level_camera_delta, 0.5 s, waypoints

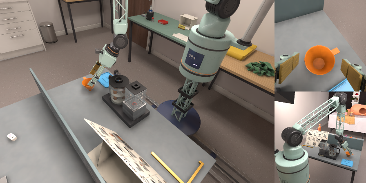R -263 659 834, -57 82 -7, -13 0 99, 115. Camera 767, 5 68 74, 100 -7 0

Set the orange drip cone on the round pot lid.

R476536495
